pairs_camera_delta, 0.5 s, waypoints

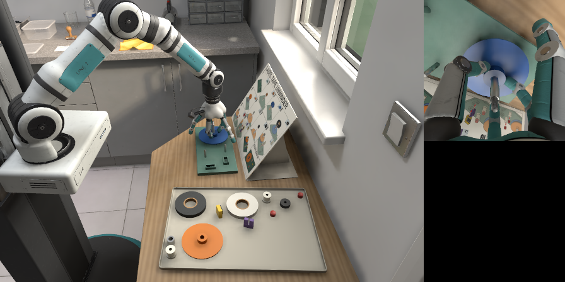R 6 -38 1330, 2 80 60, 35 -57 74, 35, tips 0 -25 147, 89 -29 145, 15 21 146, -15 21 147, -97 -32 142. Base. Camera 820, -2 -80 -60

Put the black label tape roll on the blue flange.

position x=+0 y=-1 z=+0 rotation rx=-0.1 ry=+0.3 rz=+0.3 grip=+26 thumb thumb_x=+0 thumb_y=-15 thumb_z=+0 index index_x=+18 index_y=-6 index_z=-11 middle middle_x=+9 middle_y=+12 middle_z=+0 ring ring_x=-9 ring_y=+11 ring_z=-1 little little_x=-9 little_y=-3 little_z=-7 | base forward=+0 left=+0 turn_left=+0.0
